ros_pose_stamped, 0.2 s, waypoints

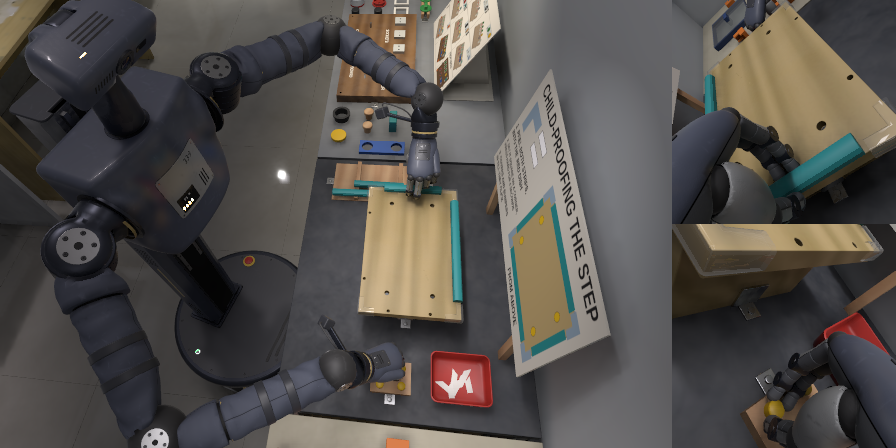R 582 -122 29, 0 0 -100, 70 72 0, 10, tips 15 32 124, 24 58 125, 7 57 125, -10 43 56, -22 41 51. L 517 293 144, 1 -2 -100, -28 96 -2, 16, tips 15 -31 124, 24 -62 125, 7 -62 125, -10 -43 56, -22 -41 51. Base. Camera 646 -363 1035, -26 47 -85, 92 38 -7
right_pose: {position: {x: 0.5816, y: -0.1220, z: 0.0287}, orientation: {x: -0.376, y: -0.927, z: 0.000, w: 0.000}}
right_gripper: {position: 0.0098}
right_thumb: {thumb_x: 0.0150, thumb_y: 0.0324, thumb_z: 0.1244}
right_index: {index_x: 0.0236, index_y: 0.0577, index_z: 0.1250}
right_middle: {middle_x: 0.0066, middle_y: 0.0568, middle_z: 0.1250}
right_ring: {ring_x: -0.0102, ring_y: 0.0429, ring_z: 0.0560}
right_little: {little_x: -0.0216, little_y: 0.0415, little_z: 0.0508}
left_pose: {position: {x: 0.5171, y: 0.2934, z: 0.1440}, orientation: {x: -0.142, y: 0.990, z: -0.009, w: 0.002}}
left_gripper: {position: 0.0155}
left_thumb: {thumb_x: 0.0155, thumb_y: -0.0313, thumb_z: 0.1243}
left_index: {index_x: 0.0239, index_y: -0.0617, index_z: 0.1251}
left_middle: {middle_x: 0.0066, middle_y: -0.0619, middle_z: 0.1250}
left_ring: {ring_x: -0.0103, ring_y: -0.0427, ring_z: 0.0562}
left_little: {little_x: -0.0218, little_y: -0.0414, little_z: 0.0512}
base: {forward: 0.0000, left: 0.0000, turn_left: 0.000}

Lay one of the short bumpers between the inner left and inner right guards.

right_pose: {position: {x: 0.5819, y: -0.1230, z: 0.0233}, orientation: {x: -0.376, y: -0.927, z: 0.000, w: 0.001}}
right_gripper: {position: 0.0003}
right_thumb: {thumb_x: 0.0140, thumb_y: 0.0385, thumb_z: 0.1234}
right_index: {index_x: 0.0226, index_y: 0.0554, index_z: 0.1238}
right_middle: {middle_x: 0.0065, middle_y: 0.0547, middle_z: 0.1239}
right_ring: {ring_x: -0.0101, ring_y: 0.0428, ring_z: 0.0565}
right_little: {little_x: -0.0216, little_y: 0.0415, little_z: 0.0518}
left_pose: {position: {x: 0.5182, y: 0.2926, z: 0.1439}, orientation: {x: -0.142, y: 0.990, z: -0.009, w: 0.002}}
left_gripper: {position: 0.0181}
left_thumb: {thumb_x: 0.0155, thumb_y: -0.0293, thumb_z: 0.1243}
left_index: {index_x: 0.0239, index_y: -0.0636, index_z: 0.1251}
left_middle: {middle_x: 0.0066, middle_y: -0.0639, middle_z: 0.1250}
left_ring: {ring_x: -0.0107, ring_y: -0.0423, ring_z: 0.0558}
left_little: {little_x: -0.0211, little_y: -0.0406, little_z: 0.0520}
